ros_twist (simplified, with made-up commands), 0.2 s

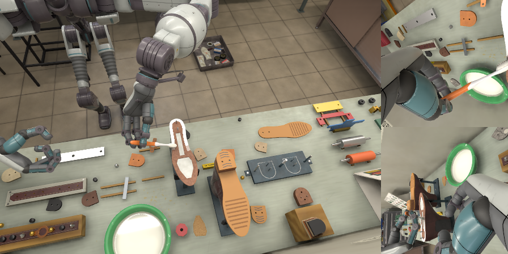R 841 0 299, -25 97 -1, 78 19 -59, 16, tips 24 33 133, 26 84 136, 9 54 93. L 897 235 296, 93 -16 -32, 34 65 68, 4, tips 21 -46 154, 30 -70 154, 6 -70 155. Base. Camera 1228 277 909, -48 16 -86, 27 96 3

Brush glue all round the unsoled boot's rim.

right_twist: {linear: {x: 0.000, y: 0.000, z: 0.000}, angular: {x: 0.00, y: 0.00, z: 0.00}}
right_gripper: {position: 0.016}
right_thumb: {thumb_x: 0.000, thumb_y: 0.000, thumb_z: 0.000}
right_index: {index_x: 0.000, index_y: 0.000, index_z: 0.000}
right_middle: {middle_x: 0.000, middle_y: 0.000, middle_z: 0.000}
left_twist: {linear: {x: 0.048, y: -0.028, z: -0.016}, angular: {x: 0.16, y: 0.03, z: -0.01}}
left_gripper: {position: 0.000}
left_thumb: {thumb_x: 0.000, thumb_y: 0.000, thumb_z: 0.000}
left_index: {index_x: 0.000, index_y: 0.000, index_z: 0.000}
left_middle: {middle_x: 0.000, middle_y: 0.000, middle_z: 0.000}
cmd_vel: {linear: {x: 0.000, y: 0.000}, angular: {z: 0.00}}
